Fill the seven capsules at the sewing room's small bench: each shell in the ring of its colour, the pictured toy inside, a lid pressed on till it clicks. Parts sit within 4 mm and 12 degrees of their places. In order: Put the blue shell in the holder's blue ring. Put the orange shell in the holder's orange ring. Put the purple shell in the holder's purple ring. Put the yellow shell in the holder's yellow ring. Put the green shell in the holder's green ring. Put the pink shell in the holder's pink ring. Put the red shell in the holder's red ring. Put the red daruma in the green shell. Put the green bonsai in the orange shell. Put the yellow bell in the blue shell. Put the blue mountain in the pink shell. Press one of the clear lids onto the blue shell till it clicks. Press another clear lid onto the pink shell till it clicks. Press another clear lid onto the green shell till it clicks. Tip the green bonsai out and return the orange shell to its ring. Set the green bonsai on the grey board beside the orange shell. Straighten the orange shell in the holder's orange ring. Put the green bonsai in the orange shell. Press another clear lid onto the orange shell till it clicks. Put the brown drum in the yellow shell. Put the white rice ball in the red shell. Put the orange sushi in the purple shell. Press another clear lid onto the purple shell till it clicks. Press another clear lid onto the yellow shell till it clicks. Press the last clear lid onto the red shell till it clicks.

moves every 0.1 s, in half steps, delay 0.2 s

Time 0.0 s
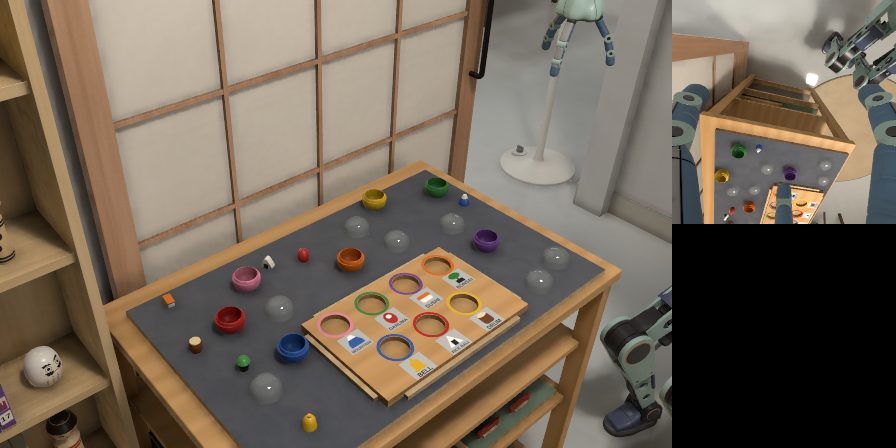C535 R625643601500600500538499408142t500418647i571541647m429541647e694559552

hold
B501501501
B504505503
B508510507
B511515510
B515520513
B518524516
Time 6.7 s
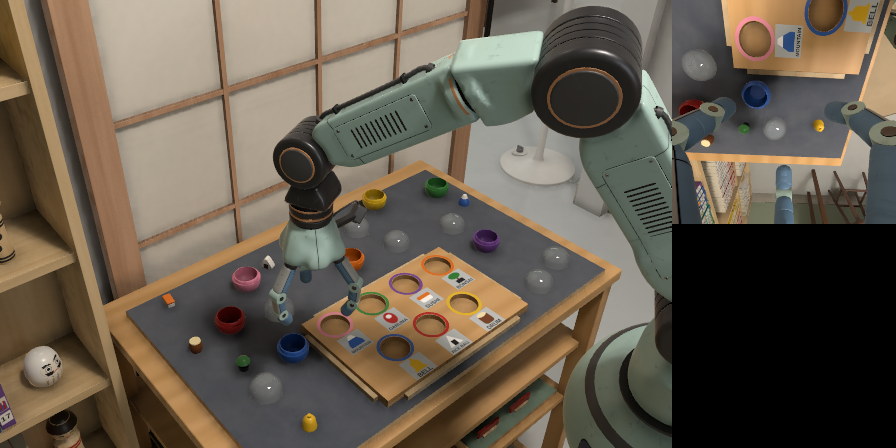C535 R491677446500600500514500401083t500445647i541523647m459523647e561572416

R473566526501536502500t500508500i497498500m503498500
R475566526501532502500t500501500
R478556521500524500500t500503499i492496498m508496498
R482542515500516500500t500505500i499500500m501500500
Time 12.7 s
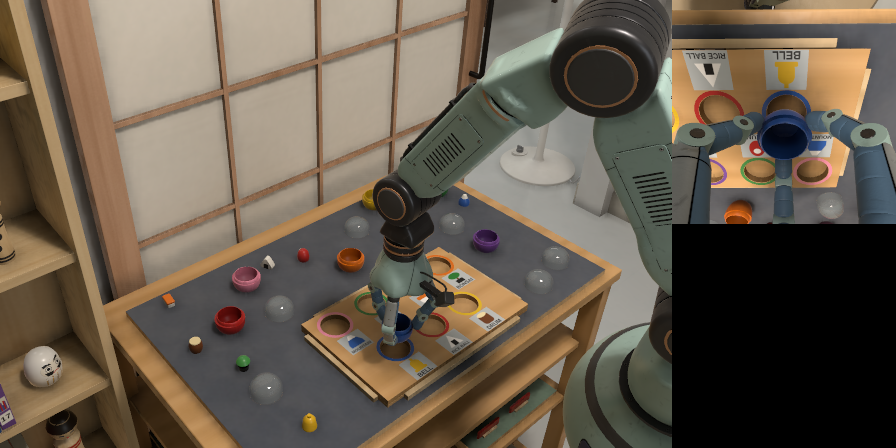C535 R526696455500600500401500484045t500470646i527515646m473515646e569567419

R500526500
R500518500
R500508500
hold
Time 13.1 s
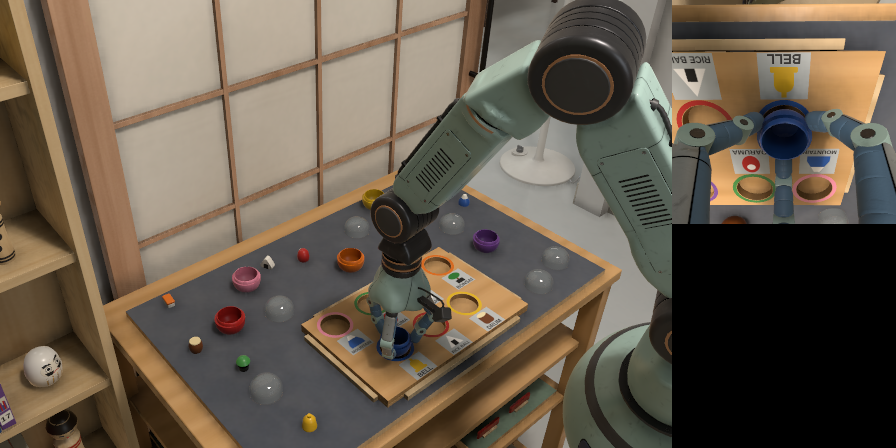C535 R525702454500600500401500484045t500470646i527515646m473515646e564569421

hold
R500498500t500504499i495497499m505497499
R500494500t500501500i499500500m501500500
R500490500t500498500i502501500m498501500
R500484500t500496500i503502500m497502500
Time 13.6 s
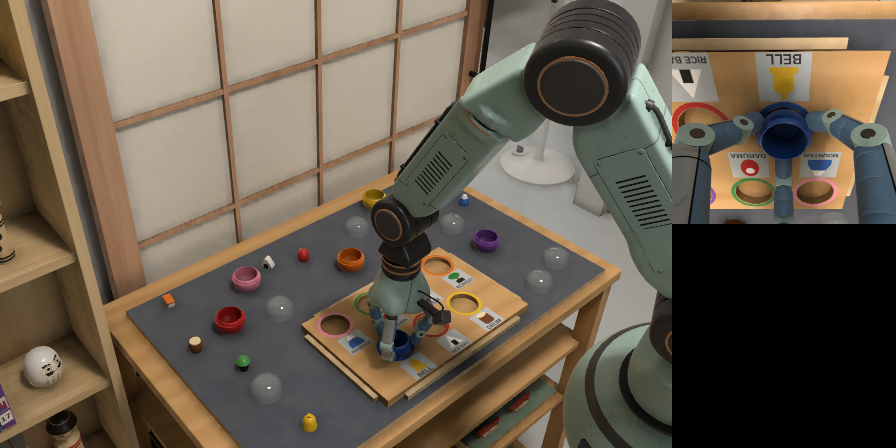C535 R525703454500600500401500484046t500470647i527515647m473515646e564570421

R499468504t500491500i507504500m493504500
R495456517t500492500
R488460544i504502500
R480470571m499501500
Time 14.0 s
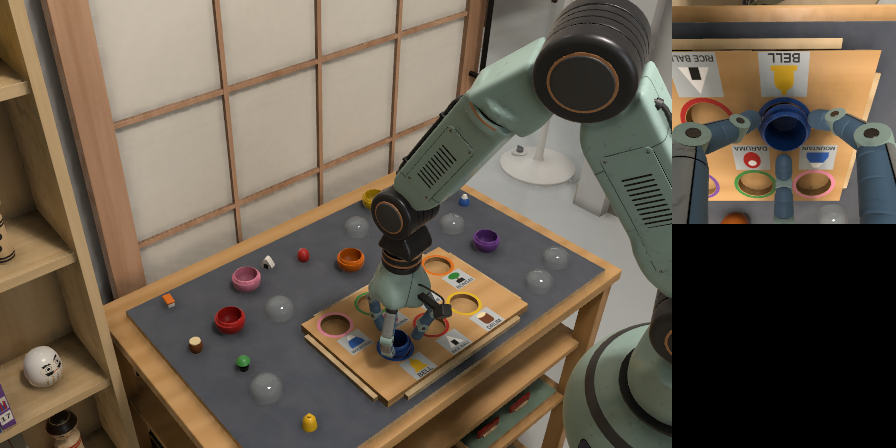C535 R525699455500600500401500484054t500465647i531518647m469517647e566568420

R474484590500500500500
R470492602
R469498606
R469500606
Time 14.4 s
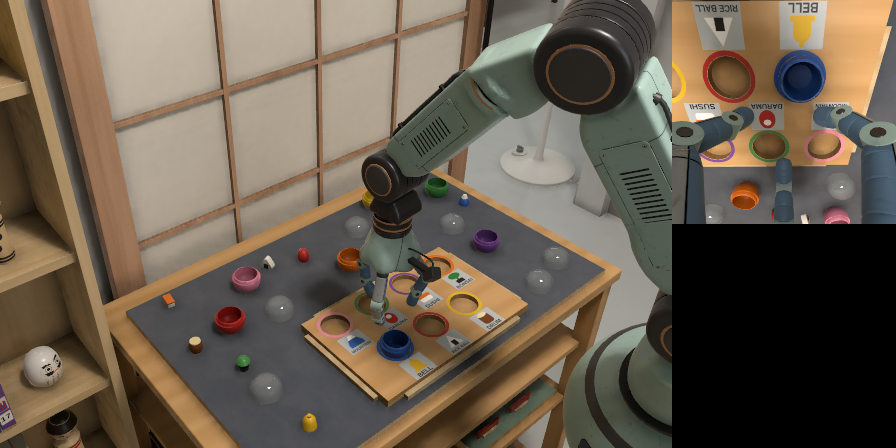C535 R521692468500600500401500484064t500460647i534520647m466520647e566569425

R471500604
R470502602503498501500
R473506592
R477510580
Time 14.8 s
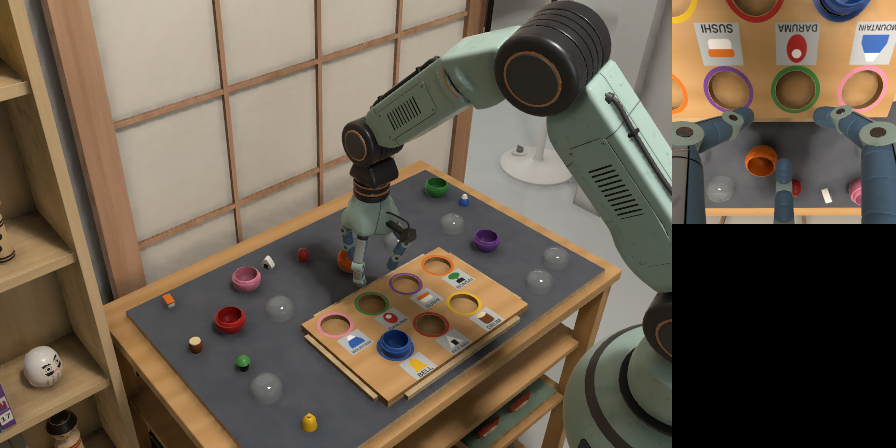C535 R514692491500600499401500484064t500460647i534520647m466520647e561577440

R483516559
R489520540
R494514519
hold
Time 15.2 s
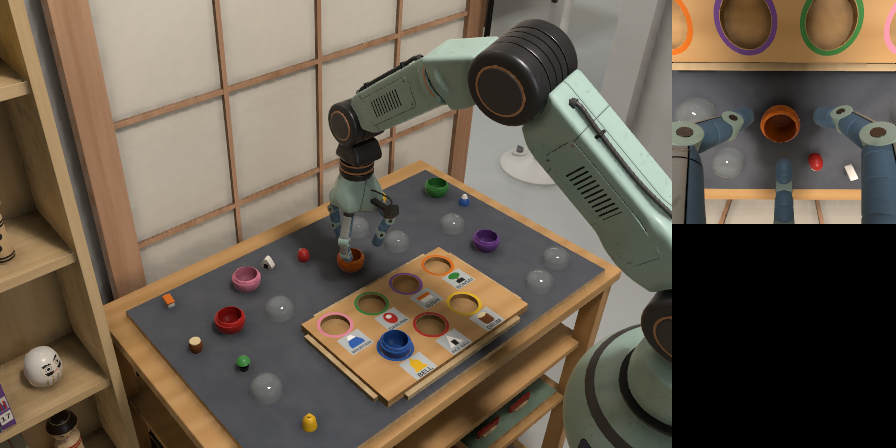C535 R509695510500600500401500483064t500460647i534520647m466520647e556588453

R500500500500500500500
hold
hold
R497514499
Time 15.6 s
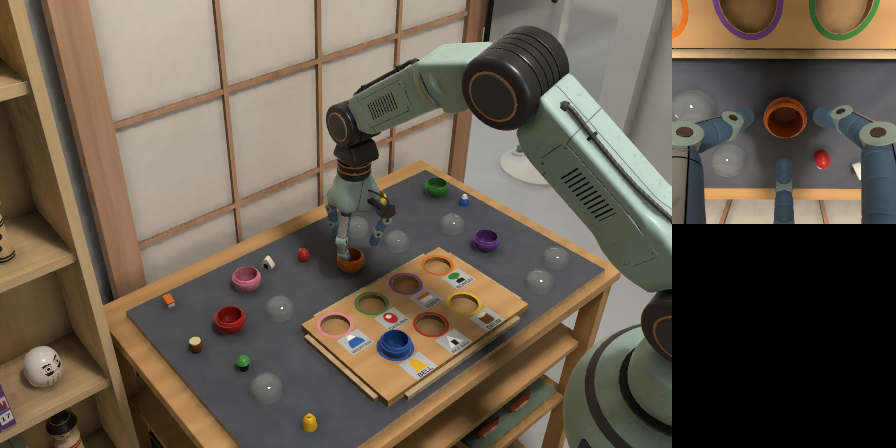C535 R509696511500600500401500483064t500460647i534520647m466520647e556589453

R497526499
R498532501
R500534500
R500528500
